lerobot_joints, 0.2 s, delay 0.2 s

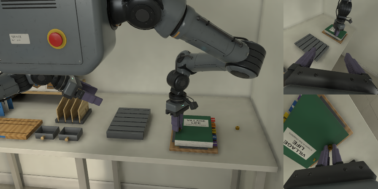R joints 24 58 -54 108 -74 -35 66, 330 -316 60, 0 0 -100, -84 54 0, 14. L joints -38 18 -22 144 -39 -44 -171, 224 -16 238, 39 -73 -56, -88 -47 0, 94. Torso joints 525. Base. Camera -711 -369 673, 90 17 -41, 17 -98 -4
{"right_j1.pos": 24.0, "right_j2.pos": 58.2, "right_j3.pos": -53.9, "right_j4.pos": 107.9, "right_j5.pos": -74.2, "right_j6.pos": -35.4, "right_j7.pos": 66.4, "right_grip.pos": 15, "left_j1.pos": -37.7, "left_j2.pos": 18.2, "left_j3.pos": -22.0, "left_j4.pos": 143.6, "left_j5.pos": -39.5, "left_j6.pos": -44.2, "left_j7.pos": -170.6, "left_grip.pos": 100, "t1.pos": 525.1, "forward.pos": 0.0, "left.pos": 0.0, "turn_left.pos": 0.0}

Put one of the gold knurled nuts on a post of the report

{"right_j1.pos": 22.3, "right_j2.pos": 57.8, "right_j3.pos": -51.3, "right_j4.pos": 107.1, "right_j5.pos": -74.8, "right_j6.pos": -35.6, "right_j7.pos": 96.1, "right_grip.pos": 11, "left_j1.pos": -37.7, "left_j2.pos": 18.1, "left_j3.pos": -22.0, "left_j4.pos": 143.6, "left_j5.pos": -39.4, "left_j6.pos": -44.2, "left_j7.pos": -170.7, "left_grip.pos": 100, "t1.pos": 525.0, "forward.pos": 0.0, "left.pos": -0.1, "turn_left.pos": 0.0}
